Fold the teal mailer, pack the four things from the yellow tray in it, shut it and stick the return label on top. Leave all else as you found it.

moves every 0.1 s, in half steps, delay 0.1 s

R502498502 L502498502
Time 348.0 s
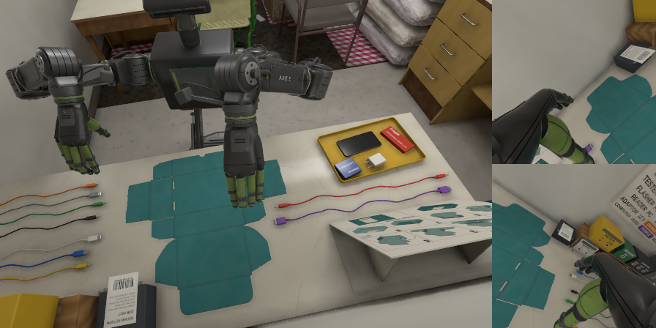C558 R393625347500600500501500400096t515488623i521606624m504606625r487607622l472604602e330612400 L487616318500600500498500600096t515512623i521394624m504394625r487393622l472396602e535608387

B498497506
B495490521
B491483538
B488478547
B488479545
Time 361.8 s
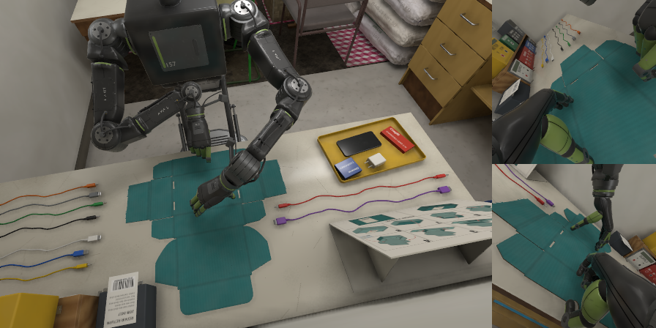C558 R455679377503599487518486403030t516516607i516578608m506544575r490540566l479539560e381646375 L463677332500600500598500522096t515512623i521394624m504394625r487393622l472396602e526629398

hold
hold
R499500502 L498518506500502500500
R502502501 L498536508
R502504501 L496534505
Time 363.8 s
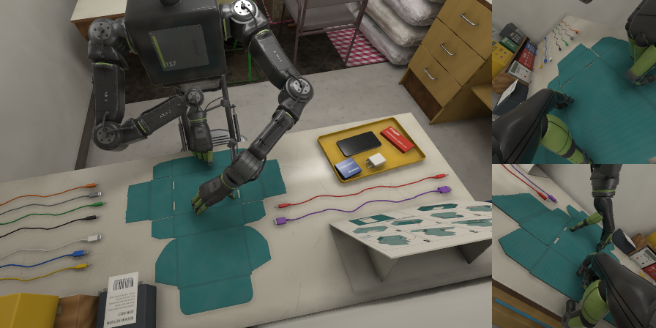C558 R455684377502599487517487402029t515516607i516578608m506544575r490540566l479539560e380649376 L463682334497600496597503522096t514513622i521394624m502393625r487393622l472396602e528633400

L498544516m508500502
L497546518t510496502
hold
Rt502499501 Lt510495502m507500501
Lm507501501
hold
Lt510494502
R499504498t502499500
R500504492 Lt510493502m507502502
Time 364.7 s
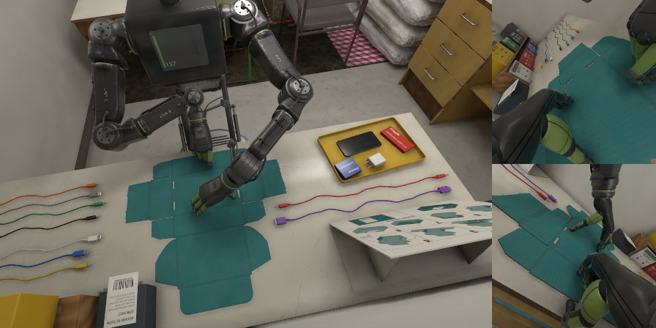C558 R455684377502599487517487402029t516516607i516578608m506544575r490540566l479539560e380649376 L463682334497600496597503523096t515514622i521394624m504393625r487393622l472396602e528633400

R500504485e497490495
R501506484t501499500
R501506482 Lt510492503
R501506482 Lm506503502
R500508477 Lm506504502
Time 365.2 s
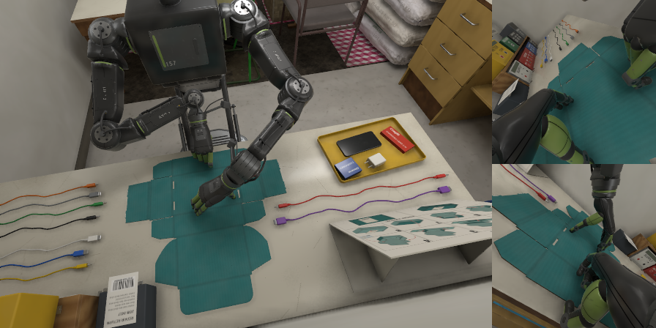C558 R456684375503599487518487402032t517514607i516578608m506544575r490540566l479539560e380647375 L463682334498600496597503522096t514514622i521394624m505392625r487393622l472396602e528633400

Rt500503499 Lt512491503
R499510481 Lm506505502
Rt500506499 Lm505506502
Lt513491503
R499508481t500507498 Lm505507502
R499502481t500508498 Lt514491503
R500492479496502501500 Lt514490503m505508502
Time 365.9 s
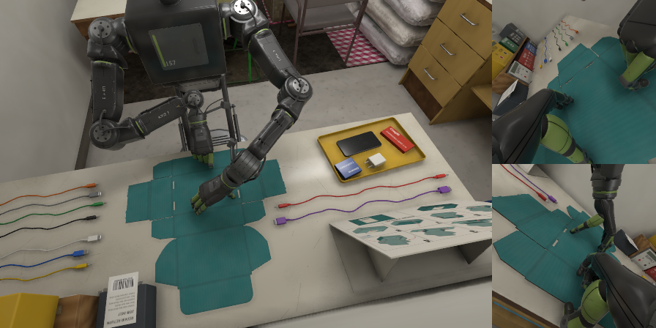C558 R456684375502599488518488402034t517512608i516578608m506544575r490540566l479539560e379647375 L462682334498600496597503522096t514513622i521394624m505391625r487393622l472396602e528633400

R501476475t500509497
R502462471t499510496 Lt514490503
R505454462t498511494 Lt514489503m504509503
R507454454t498512493 Lt515489503
R507464454t498508495e498470485
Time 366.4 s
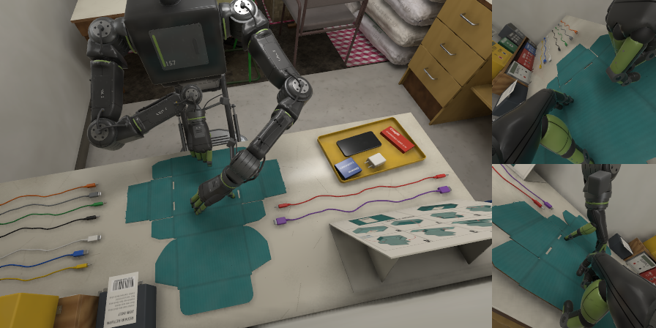C558 R457675369502599486518486403025t516521605i516578608m506544575r490540566l479539560e380642373 L462682334498600496598503521096t517514623i521394624m507392625r487393622l472396602e528633400

R503474476t500497501 Lt511488503m502510503
R495474509t500494503e507480491
R490478541t500494502e515474490 Lt508487503
R490510549t500497501e515474490
R492546543e511496499 Lt507487503m500511503
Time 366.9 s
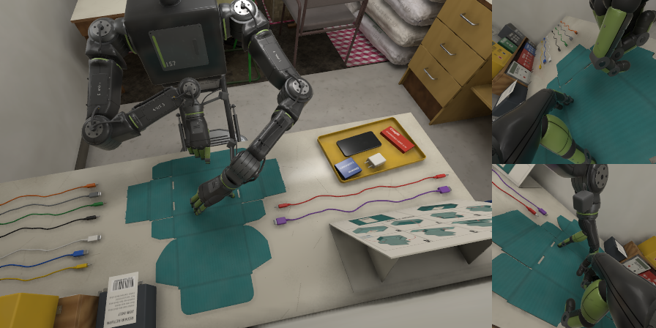C558 R456671373502599486518486403029t516517607i516578608m506544575r490540566l479539560e382635370 L462682334498600497598503521096t518514623i521394624m507392625r487393622l472396602e528633400

R494566529e504522509 Lm500511503
R496568515e497532512 Lt507486504m499512504
R496542505e496520507 Lt507486504
R498514501 Lt506485504m499512503
hold
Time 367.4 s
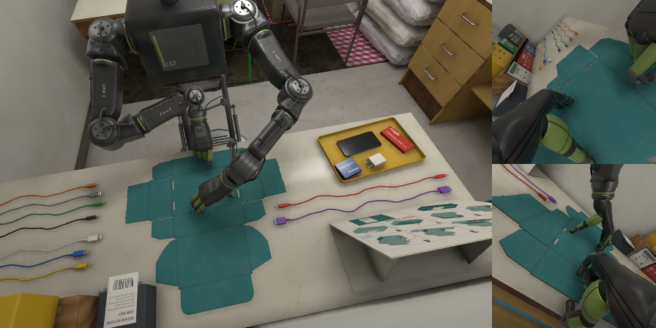C558 R455684378502599486518486403030t516516607i516578608m506544575r490540566l479539560e382640372 L462682335497600497598503521096t516513623i521394624m505392625r487393622l472396602e528633400

Lm499513503
hold
Lt506485504
R499500496
R500500494 Lm500513503
Lt506484504m500514503
hold
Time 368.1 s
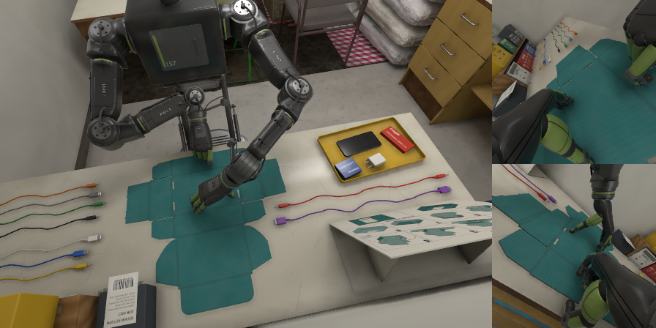C558 R455684377502599486517486403030t516516607i516578608m506544575r490540566l479539560e382640372 L462682335497600497598503521096t516514623i521394624m504392625r487393622l472396602e528633400

hold
R496496499
R494494498500498500500 Lt506483504
R495504496 Lm500515503
R497514495
R499514498
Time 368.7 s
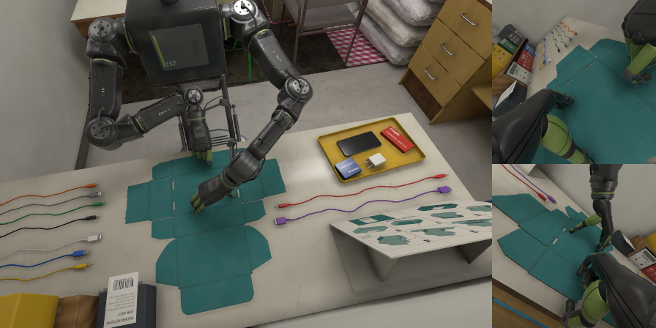C558 R455684377502599486518485403030t516516607i516578608m506544575r490540566l479539560e381640372 L462682335497600497598503521096t516514623i521394624m504392625r487393622l472396602e528633400

Lt506482505
hold
Lm500516503
R499506496t501499501
R501506490
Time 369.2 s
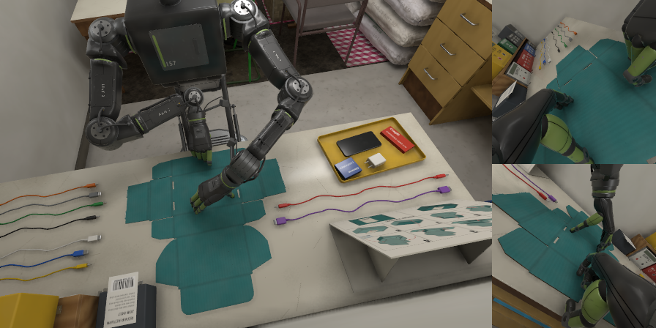C558 R455684377502599486518486403029t515517607i516578608m506544575r490540566l479539560e381640372 L462682335497600497598503521096t515513623i521394624m504393625r487393622l472396602e528633400

R501506484t501498501 Lt506482505
R502506480500500500500t501499500
R502506478 Lm500517503
R502506478 Lt506482505m501517503
R503506474
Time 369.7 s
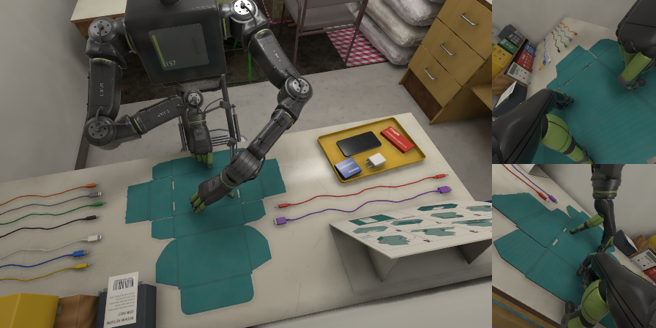C558 R455684375502599487519487403033t516513608i516578608m506544575r490540566l479539560e380640371 L462682335497600496598503521096t514513623i521394624m503393625r487393622l472396602e528633400

Rt501503499
R500508477t501505499 Lt508482504
Rt501507498 Lm502518503
Lt508481504
R502508480t500509498
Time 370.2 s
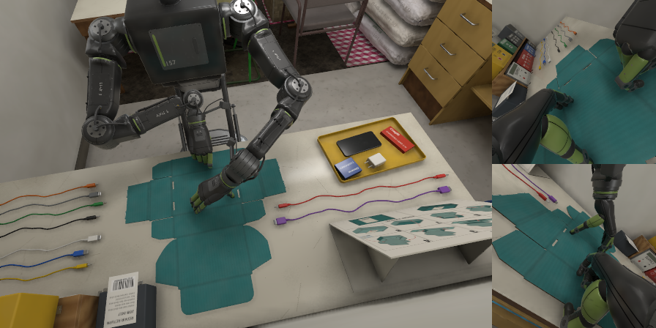C558 R455684374502599488520487403035t516511608i516578608m506544575r490540566l479539560e380639371 L462682335498600496598503521096t514513623i521394624m503393625r487393622l472396602e528633400

R502500480t500509497 Lt508481504
R502490478t500510497 Lm502519503
R503474474t500511496e500480492 Lt509480505
R504462472t499510495e501470488 Lm503519503
R504456464t498511494
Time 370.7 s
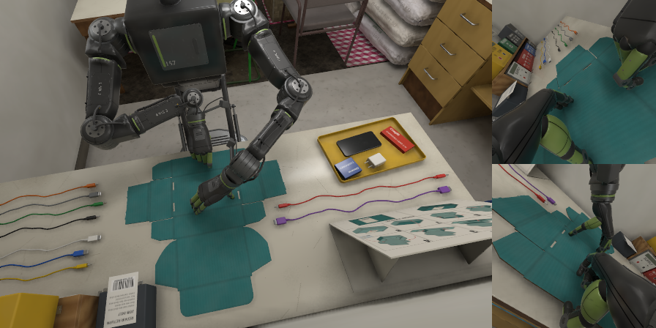C558 R456679373502599487520487403032t518514609i516578608m506544575r490540566l479539560e380636370 L462682334498600496598503521096t512511623i521394624m502393625r487393622l472396602e527633400

R506458456t498509495 Lt512482504m504519502
R506468471t499497501 Lm504519502
R503474482t500493503 L502546515
R497474512 Lt511482504m503519503
R490476541e512480493 Lm503519503
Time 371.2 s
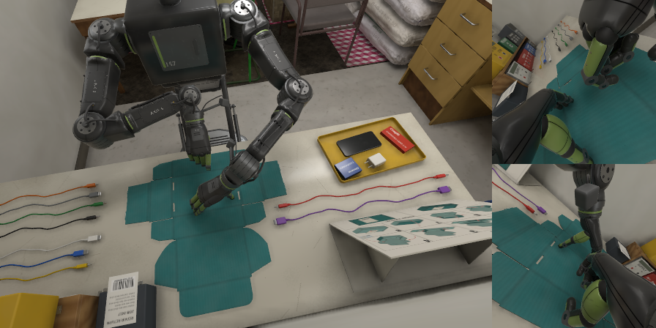C558 R456670367502599486519486403029t516517607i516578608m506544575r490540566l479539560e380631368 L462682334498600496598503521096t514512623i521394624m504393625r487393622l472396602e528633400

R490508551e518488497
R489544545e513512504 Lt511481504
R493566531e507532510
R495568517e501536513 Lm504520503
R498544508 Lt512482504
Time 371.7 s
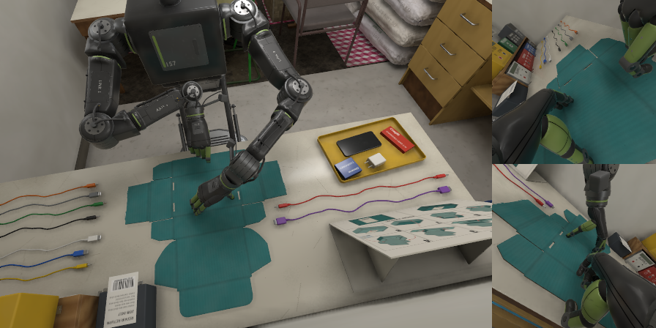C558 R455682377502599486519486403030t516516607i516578608m506544575r490540566l479539560e383635369 L462682334498600496598503521096t514512623i521394624m504393625r487393622l472396602e527632400

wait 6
Lt512482504
hold
hold
R502496494 Lt513482504
R506494487500502500500 Lm503521503
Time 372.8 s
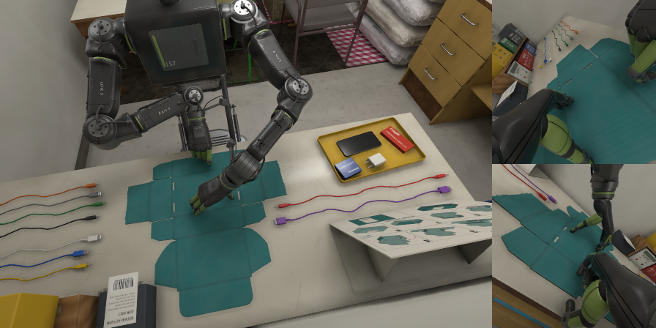C558 R455683377502599486519486403030t516516607i516578608m506544575r490540566l479539560e382636370 L462682334498600496598503521096t515512623i521394624m504393625r487393622l472396602e527632400

R505504491
R501514496
R500512500
hold
hold
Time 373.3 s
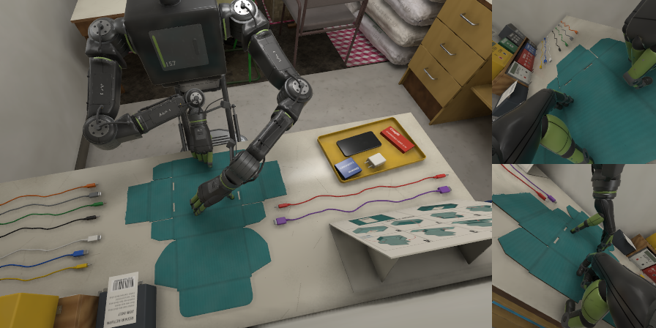C558 R456684376502599486518486403029t516517607i516578608m506544575r490540566l479539560e383636370 L462682334498600496598503521096t515512623i521394624m504393625r487393622l472396602e527633400

R500504492
R502504486
R501504482
R502504480
R503504476498502499500 Lt513482504
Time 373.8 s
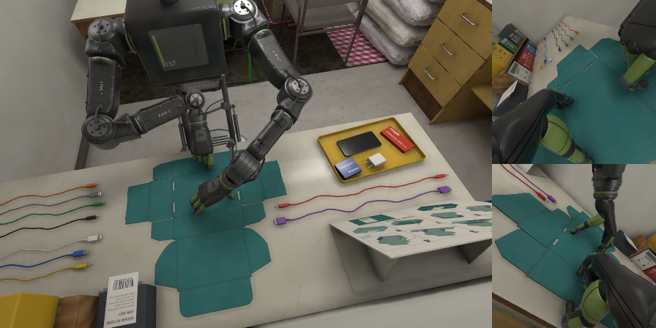C558 R456684374502599487518487403032t516514607i516578608m506544575r490540566l479539560e382635370 L462682334498600496598503521096t515512623i521394624m504393625r487393622l472396602e527633400

R502506471
Rt501504499 Lm504520502
Rt501506499
R502508478t501507498 Lt513485503
Rt501508498 Lm504518502
Rt501509498
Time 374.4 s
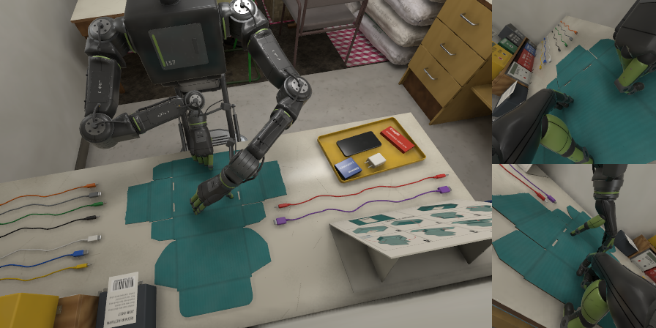C558 R456684373502599488519488402034t516512608i516578608m506544575r490540566l479539560e381635370 L462682334498600496598503521096t515510624i521394624m505397625r487393622l472396602e527633400

Rt500510497 Lt513486503m503517502
R503508476t500511497 Lm503516502
R503508474 Lm503515502
Rt500511496 Lt512487503m503514503
Rt501512496 Lm503513503
Lt512488503
R501506473t500511496 Lm503512503
R501504473 Lt512490503m503511503
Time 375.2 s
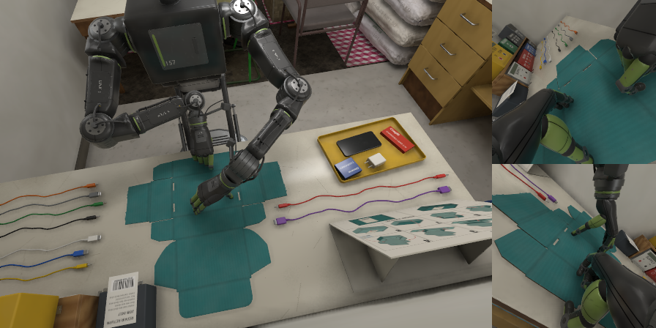C558 R456684373502599488519488403032t516514608i516578608m506544575r490540566l479539560e381635370 L462682334498600496598503521096t515509624i521394624m504397626r487393622l472396602e527633400

R502496471e499488496
R502486471t500511495 Lt512491502m503510502
R502472470 Lt512492502m503509502
R504460464t498512493 Lt512493502
R507456454 Lm503508502
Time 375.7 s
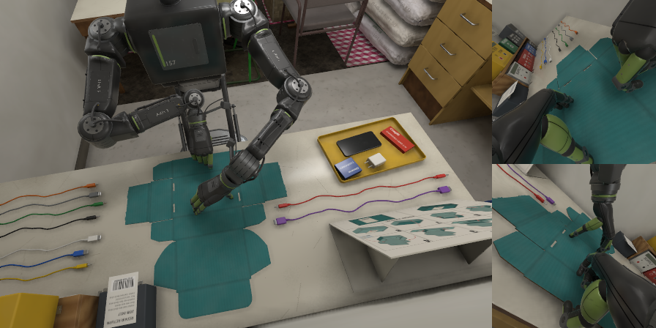C558 R456679372502599488519488403033t518513610i516578608m506544575r490540566l479539560e381632369 L462682334498600496598503521096t515509624i521394624m503397626r487393622l472396602e527633400

R509458446t497512492 Lt513494502m504507502
R506470443t496513491 Lm505506502
R503484451 Lt513495501
R495492488t497509494e503490497 Lt513496501m506505501
R485502529t498502497e511498499 Lt513496501
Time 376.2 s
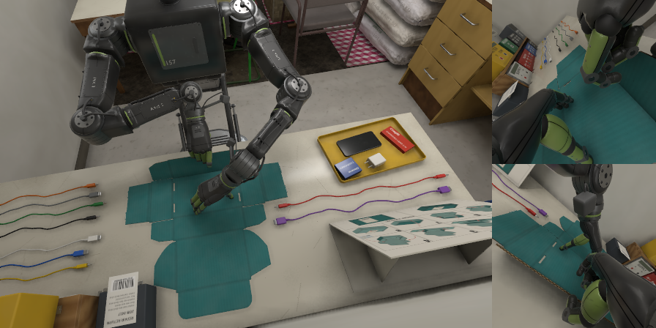C558 R457670367502599487517487402020t515526602i516578608m506544575r490540566l479539560e381627367 L462682334498600496598503522096t516510624i521394624m504397626r487393622l472396602e527633400

R488526551t500495502e515522506 Lm504503501
R491554547t501491505e513540512 Lt510495501m503502502
R496562530t501490505e505538512 Lt509495501m502501502
R498550514 Lm502500502
R499528504 Lt509496501
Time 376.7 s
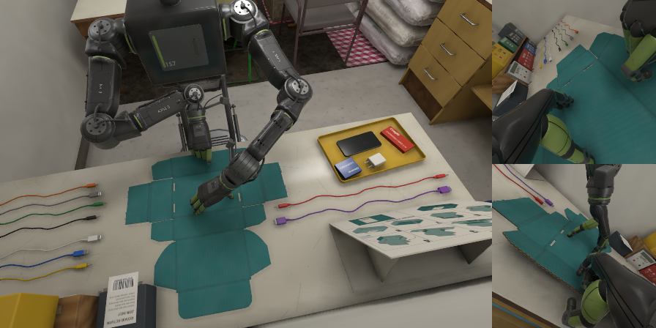C558 R455682376502599486517486403029t515517607i516578608m506544575r490540566l479539560e383634369 L462682334498600496598503522096t517511623i521394624m505397625r487393622l472396602e527632400

Lm502499502
Lt509497501
Lm502498502
Lt509498501m502497502
Lt509498500
Lt508499500m503496502
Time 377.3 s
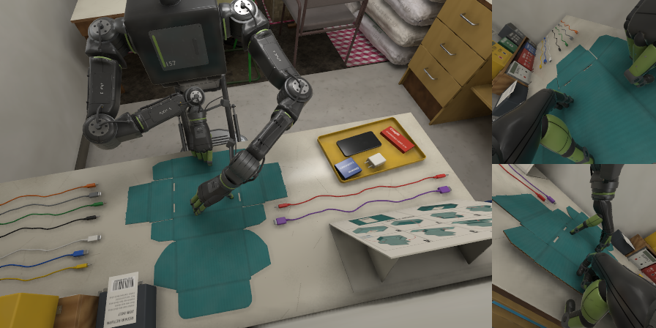C558 R455683376502599486517486403030t515516607i516578607m506544575r490540566l479539560e383635370 L462682334498600496598503522096t516510624i521394624m504397625r487393622l472396602e527632400

Lt508500500m503496502
R503502488i500501500 Lm503495502
R509504469500502500500 Lt509501500
R511494460498502499500t501502500i500498500 Lt509502500m503494501
R508476465494502498500t501508498i501492498m500500498r500501499l500501499
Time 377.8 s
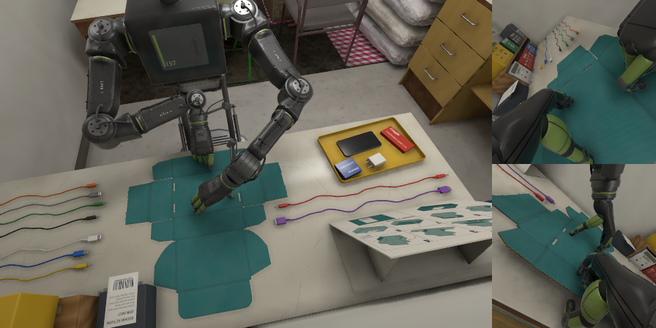C558 R457683371502599485516485402029t516517607i516578607m506544575r490540566l479539560e383634369 L462682334497600496598504522096t516510624i521394624m504397626r487393622l472396602e528632400

R504460470488500497500t501514497i502486496m500500497r500500497l501500497e503470490 Lt508502499m502493500
R504450472480500496500t500500499i500496501m500499500r500500501l500500501 Lt508503499m502492499
R504450466476500495500t500496501i500497502m500500501l500500501
R506458456473500494500i500498503 Lt510504499m502491499
R508470448468500495500t500504499i500497499r500501500
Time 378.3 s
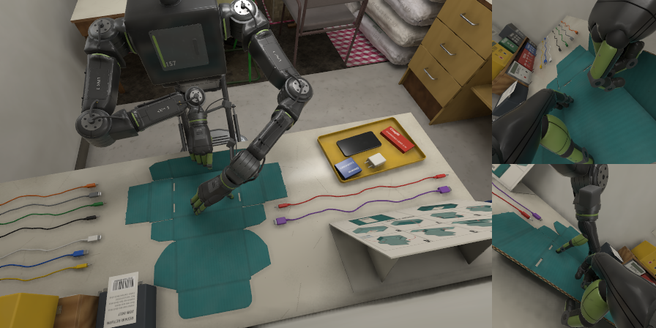C558 R459671362505594467515467407024t517517608i517568608m506543574r490540566l479539560e383627367 L462682334498600496598503522096t516510624i521394624m504396625r487393622l472396602e528633400

R510488443466500495500t500513496i501491496m500500497r500500497l500500498 Lt509504499m502491500
R509506440469500493500t501518494i502488493l501500497e504494499
R508520444473500494500t502520493i503487493m500500497r500500497e506504502 Lt509505499m503491500
R506526456478500496500t501511498i501495498m500500497r500500497l501501497e505512504 Lm503490500
R504526470488500497500t501509499i500494500m500500497r500500497e505512504
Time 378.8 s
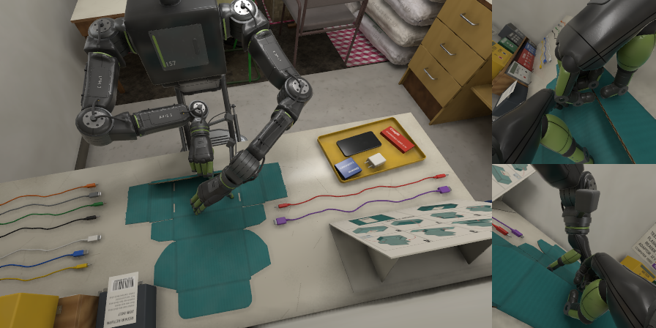C558 R461672347509582443513442419000t518536601i520554601m506544570r490540562l479540556e385627367 L462682334498600496598503522096t516511623i521394624m504394625r487393622l472396602e528632400

R501520482494500498500t501506500i500495501m500500497r500500497l500500498 Lt508505498m502491499
R498516485t502508499i501494499m500500497r500501497l500500498 Lm502492499
R499514483t501493507i498511506m500500506r500500505l500499505
Rt501490508 Lt512504499m502499501
Rt501488509 Lt510504499m502500501
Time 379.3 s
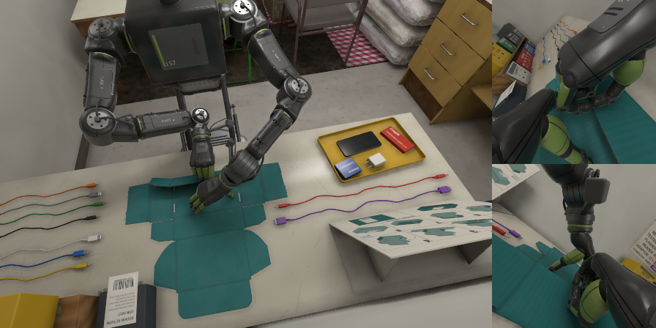C558 R462673346510580440513440421000t517537601i519559607m506543572r490540564l479539558e385627367 L461682335498600496598502521096t513513623i521394624m505388624r487393622l472396602e527633400

Rt501489509 Lt511504499m501501501
Rt501489508m500500501 Lt512503499m501502501
R499520489t501489508r500500501 Lm501503502
R499522489t501488508 Lm501504502
R497528487 Lt511501500m501505503
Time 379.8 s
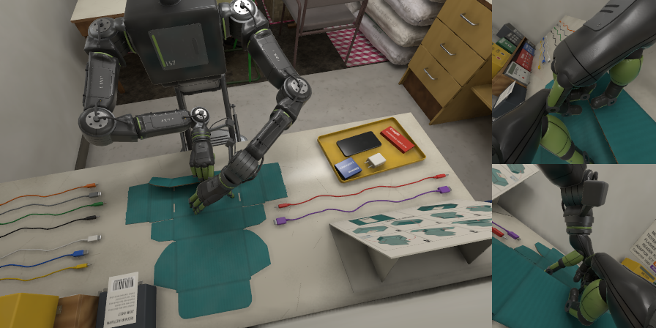C558 R462673345510580440513440421004t517534603i518562608m506543574r490540566l479539560e385627367 L461682335498600497598503521096t515515622i521394624m504388624r487393622l472396602e527633400

R498530485t502487508 Lt510499500m501507503
R498528487 Lt509499500m501508503
Rt502486508 Lt509498500
Lt509497501m501510503
Rt503486508 Lt509496501m501511503
Rt503486507 Lm501512503
Lt508494501m501513503
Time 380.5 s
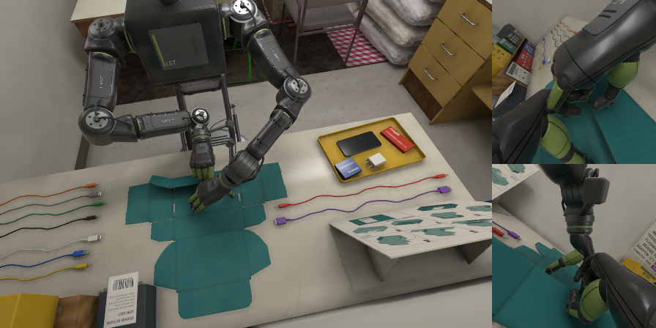C558 R462673345510580441513440421005t517533603i518562608m506543574r490540566l479539560e385627367 L461682335498600497598503521096t516515621i521394624m504388624r487393622l472396602e527633400

Rt503486506 Lt508493502m502514503
Lt508492502m502515503
Rt503486506 Lm501516503
Rt503487505i499500500 Lt506492502m501517503
Rt503487504 Lt505493501m501518503
Rt504489503 Lt504493501m501520503
Rt504491503
Rt504492502 Lm502522503
Ri499501499 Lt504493502m502523504
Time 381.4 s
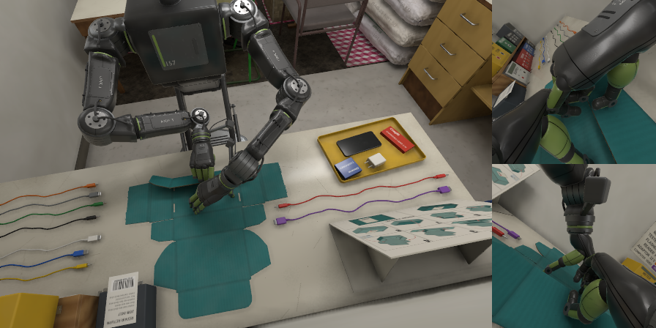C558 R462673344510580441513440421008t518530602i518562608m506543574r490540566l479539560e385627367 L461682335498600497598502521096t515516621i521394624m504388624r487393622l472396602e527633399

Lm502524504
Lm502525504
Ri499501500
Lm502526503
hold
Ri499501501 Lm502527503
Lm502528503
Lm502529503
hold
Lm501530502
hold
Lm501530502
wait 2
Lm501529502
hold
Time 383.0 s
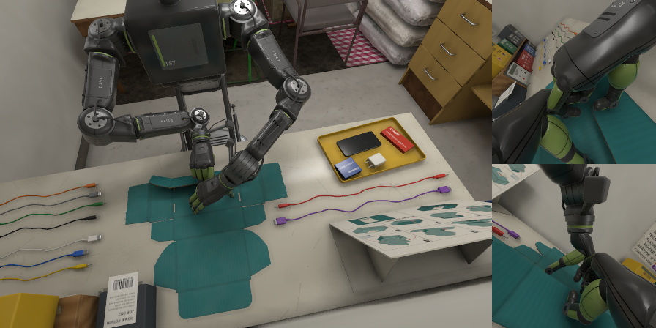C558 R462673344510580441513440421008t518530602i518563608m506543574r490540566l479539560e385627367 L461682335497600497598504521096t515516621i521394624m504394625r487393622l472396602e527633400

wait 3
Lm502527501
Ri500500499
R498524493t502487504i499506499
R495502509506502502500t502486502i499508499 Lm501527502
R494476527515502504500t501483503i498511499 Lm501526502
R493466540522500504500t498476507i496522506e495478495 Lm501525502
R488472549524496505500t496478507i497515507e491480495
R482480543519486505500t495483505i499508506e470484496
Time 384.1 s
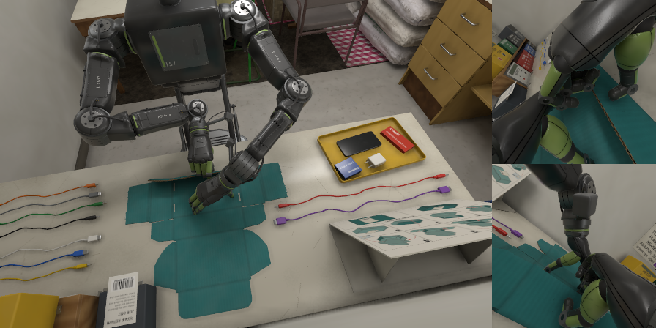C558 R460668352508587452515451414039t519508610i515581611m506543574r490540566l479539560e383624366 L461682335497600497598504521096t516516621i521394624m505395625r487393622l472396602e527633400

R476484533513474504500t497502504i501500505e445476495 Lm500524502
R469484520508468502500t499506509i501503511 Lt502493501
R463480512504466501500t499501511
R458476509502464501500t500501508i500502506
R455472504501464498500i500502502 Lm500524503
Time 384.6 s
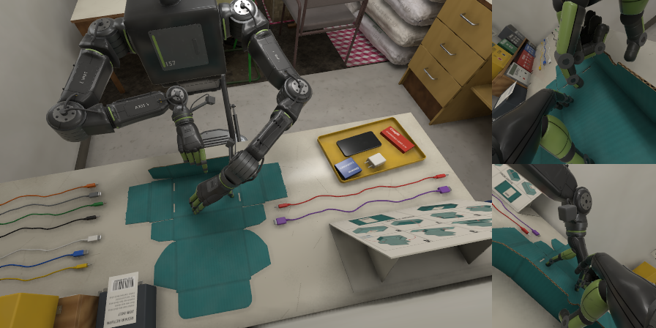C558 R452663360517591462539459417050t515501623i515589624m506543574r490540566l479539560e362616367 L461682335497600497598504521096t516516621i521394624m505395625r487393622l472396602e527633400

R454474501501464498500t501502501e387458532 Lm500523503
R454478501500464500500t501498500i500504500
R456486502500464500500t500497500i500503500 Lt503493502
R456492502501464498500 Lt503492502m500523502
R456498502501464498500
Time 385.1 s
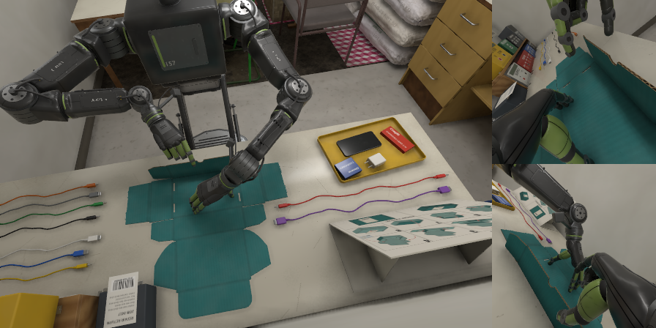C558 R440657361529591469564458436052t515501624i515593625m506543574r490540566l479539560e333607380 L461682335497600497598504521096t516515621i521394624m505395626r487393622l472396602e527633400

R456502500501464498500 Lm499522502
R457504498501464496500
R458506501501464496500
R459510499501464496500 Lm500521502
R459512497501464496500
